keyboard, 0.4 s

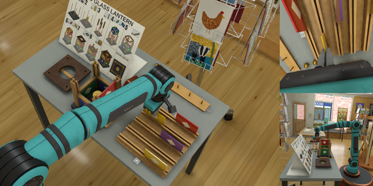R 109 1106 658, 0 100 0, -64 0 -77, 3. Camera 1172, 3 83 56, 100 -4 0

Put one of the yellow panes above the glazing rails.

> a2 r56 w2 x3
